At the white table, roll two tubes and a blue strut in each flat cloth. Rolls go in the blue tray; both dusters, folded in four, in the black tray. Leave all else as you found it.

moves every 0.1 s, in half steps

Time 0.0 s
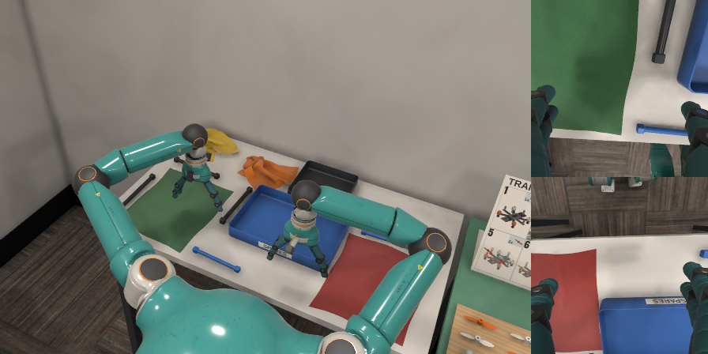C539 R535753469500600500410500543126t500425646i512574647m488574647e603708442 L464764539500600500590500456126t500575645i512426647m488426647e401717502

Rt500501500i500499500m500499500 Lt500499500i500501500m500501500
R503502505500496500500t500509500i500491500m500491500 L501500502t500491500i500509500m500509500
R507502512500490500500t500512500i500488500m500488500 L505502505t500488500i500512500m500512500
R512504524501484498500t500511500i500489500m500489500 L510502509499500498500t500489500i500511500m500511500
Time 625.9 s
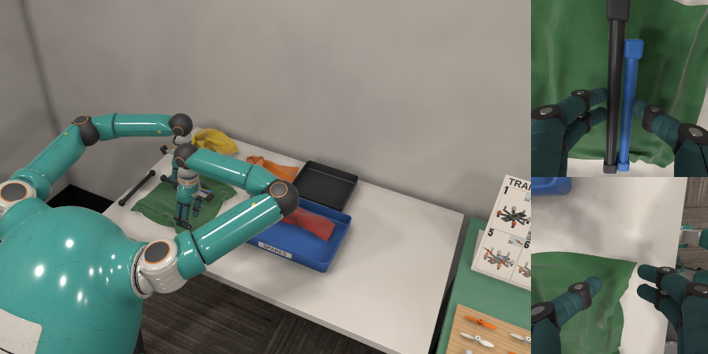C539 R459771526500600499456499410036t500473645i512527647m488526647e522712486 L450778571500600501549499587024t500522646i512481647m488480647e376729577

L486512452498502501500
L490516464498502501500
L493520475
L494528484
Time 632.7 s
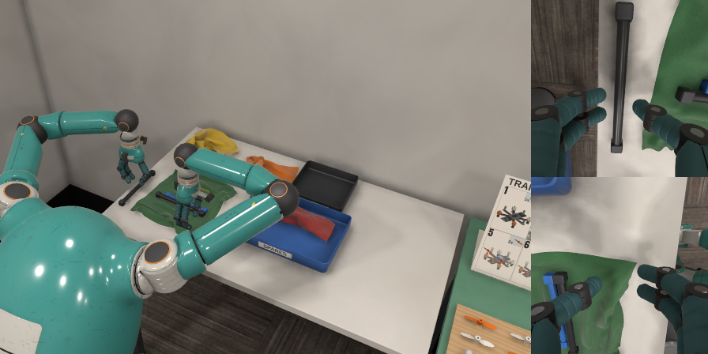C539 R459771526500600499456499410036t500473645i512527647m488526647e522712486 L408780579500600500590500456027t500522645i512478646m488479647e334733581

hold
hold
L500504500t500499500i500501500m500502500
L500508500t500495499i500503500m500504499
L500512500t500499500i500501500m500502500
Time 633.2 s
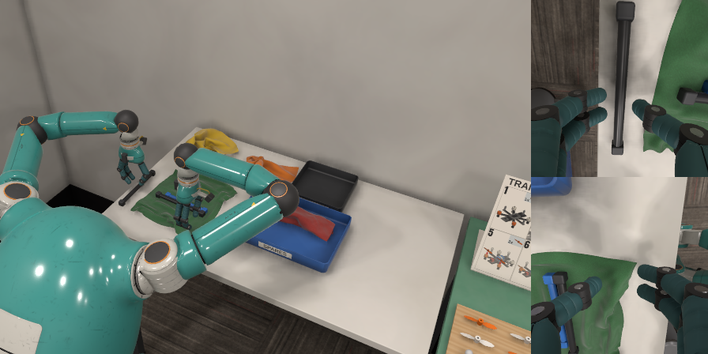C539 R459771526500600499456499410036t500473645i512527647m488526647e522712486 L408781579500600500590500456024t500521645i512479646m488480647e334734581

L502514501t500496499i500503500m500504499
L502514501502500501500t500499500i500501500m500501500
L502514501t500500501m500499500
L500514500
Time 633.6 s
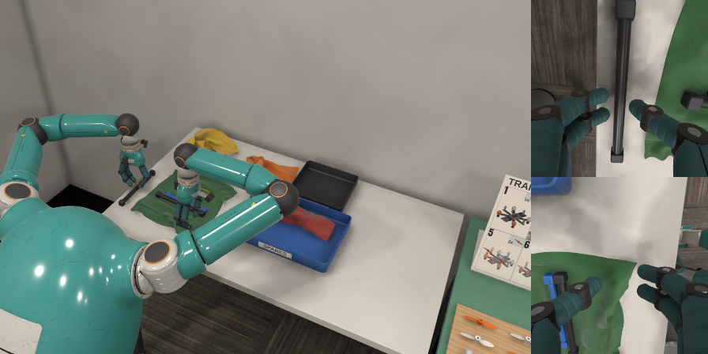C539 R459771526500600499456499410036t500473645i512527647m488526647e522712486 L409784580500600501590500456020t500519645i512481646m488482646e334735581

L500514500
L500514500
L500510500
L500506500
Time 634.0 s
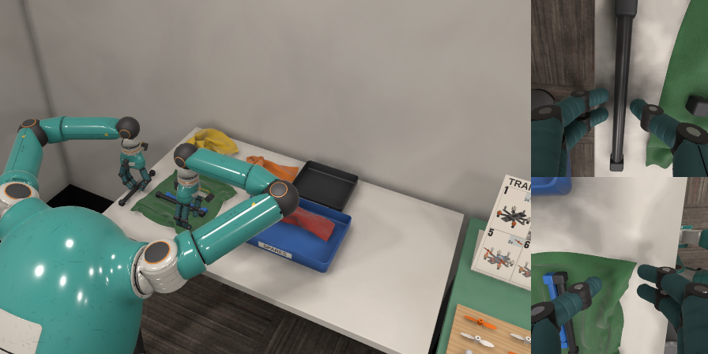C539 R459771526500600499456499410036t500473645i512527647m488526647e522712486 L408787579500600500590500456022t500520646i512481646m488481646e334736581

hold
hold
hold
Lt500494499i500504500m500505500
hold
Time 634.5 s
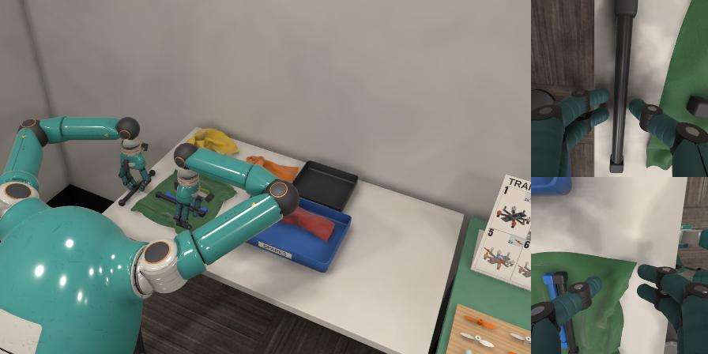C539 R459771526500600499456499410036t500473645i512527647m488526647e522712486 L408787579500600501590500456017t500517646i512482646m488483647e334737581

Lt500494500i500504500
Lt500495500i500504500m500505500
Lt500496500i500504500m500505500
Lt500501500i500504500m500500499
Lt500494498i500503499m500504498
Lt500488495i500507497m500508497
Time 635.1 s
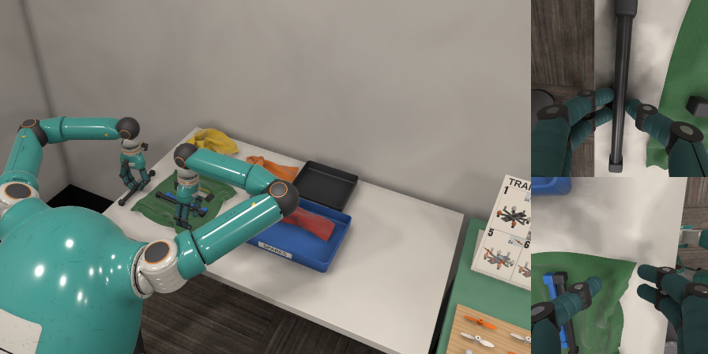C539 R459771526500600499456499410036t500473645i512527647m488526647e522712486 L409787579500600501590500456011t500514646i512486647m488486646e334736581

Lt500483492i500510496m500511496
Li500510496m500511496
Lt500485493i500511495m500512495
hold
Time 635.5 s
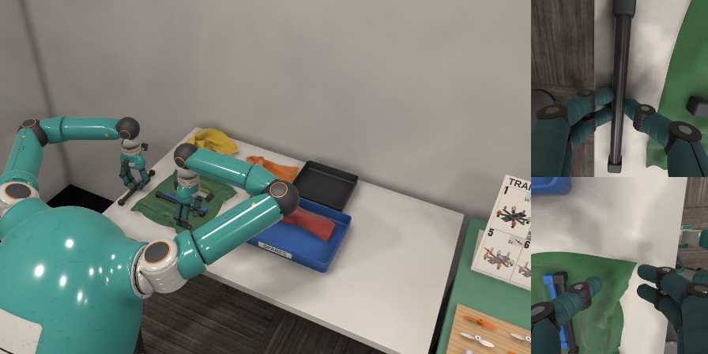C539 R459771526500600499456499410036t500473645i512527647m488526647e522712486 L409787580500600501590500456008t500512645i512486646m488486646e334736581

hold
hold
hold
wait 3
L500486500
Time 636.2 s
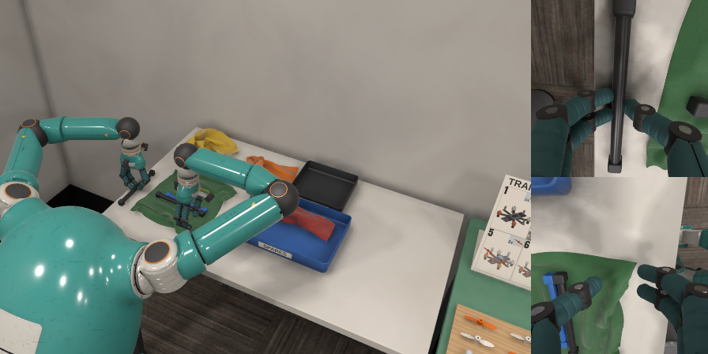C539 R459771526500600499456499410036t500473645i512527647m488526647e522712486 L408787579500600500590500456008t500512645i512486646m488486646e334736581

L502474501499496502500
L502470501500494500500
L502476499498490499500
L505482497500484500500
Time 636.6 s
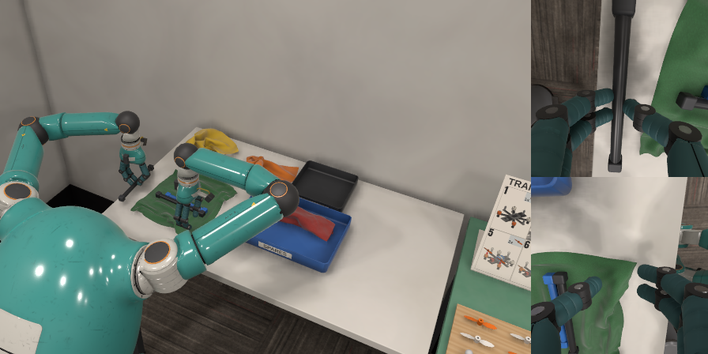C539 R459771526500600499456499410036t500473645i512527647m488526647e522712486 L409781580500600500592500462008t500512645i512486646m488486646e335734581

L508488494500478500500
L511490491501472498500
L515492490502470499500
L520492487502470499500
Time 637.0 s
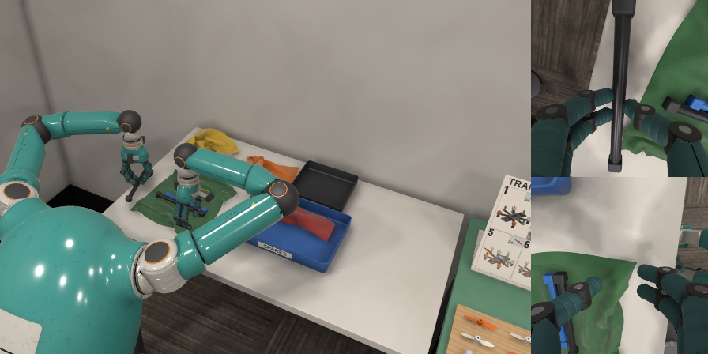C539 R459771526500600499456499410036t500473645i512527647m488526647e522712486 L412779578500600501598500481008t500512645i512486646m488486646e337733581

L523494484501468498500
L524494480501466498500
L527496479502466499500
L527498479502466499500
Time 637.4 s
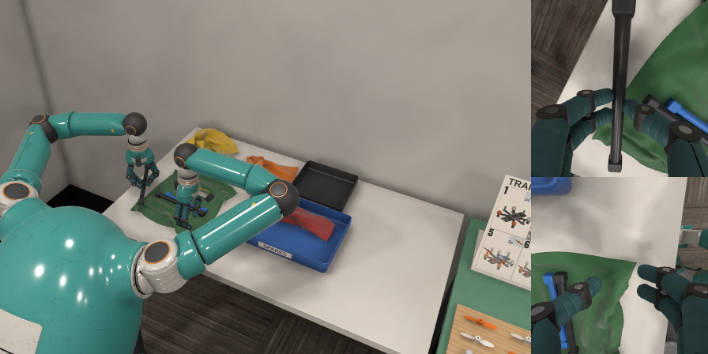C539 R459771526500600499456499410036t500473645i512527647m488526647e522712486 L417778573501600503600499506008t500512645i512486646m488486646e343733582

L526498480501464498500
L526500480501464496500e523492500
L528500481501464496500
L529500479501464496500
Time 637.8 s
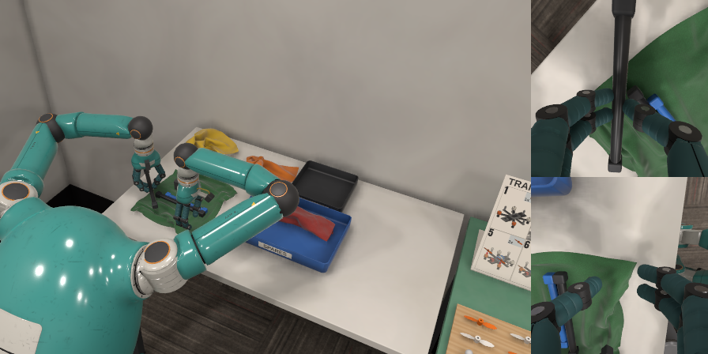C539 R459771526500600499456499410036t500473645i512527647m488526647e522712486 L423778569502600504594496533008t500512645i512486646m488486646e348731582

L527502477501464496500
L527502477503466497500
L529500477503466497500
L529500477501466496500
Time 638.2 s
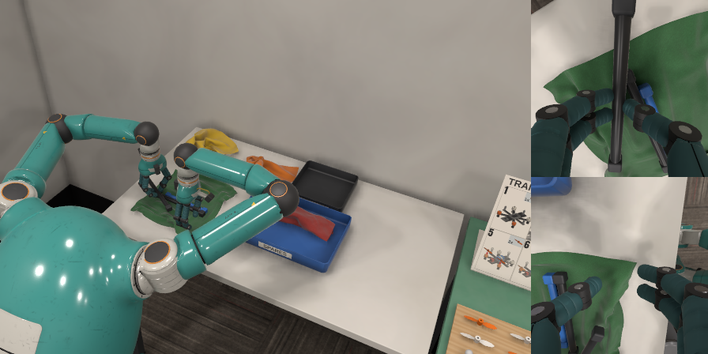C539 R459771526500600499456499410036t500473645i512527647m488526647e522712486 L429778564503600507583493556008t500512645i512486646m488486646e355731582

L529500477501468496500
L529500477501468496500
L527502479501470496500
L526502480501472496500
